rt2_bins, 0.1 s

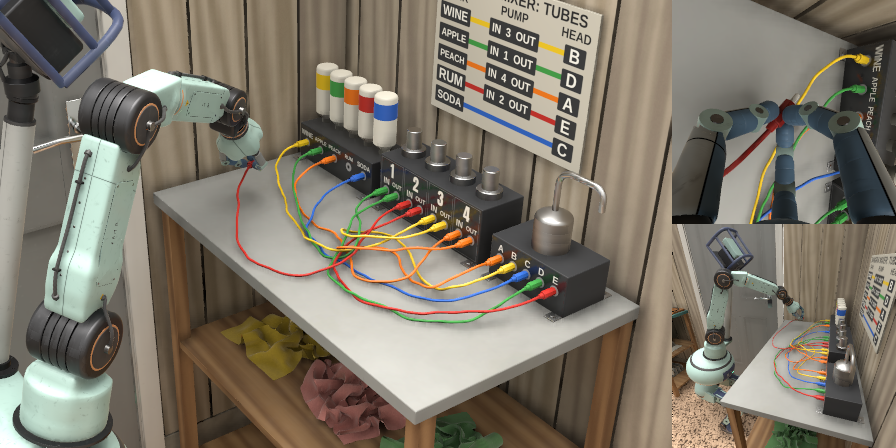R 511 312 89, 48 43 -76, 86 -40 31, 8, tips 0 -14 146, 7 4 143, -12 8 146. Base. Camera -453 -1343 975, 51 71 -48, 82 -58 1

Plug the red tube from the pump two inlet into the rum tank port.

0 138 123 127 128 128 113 255 128 129 127 128 128 128 129 128 128 128 128 128
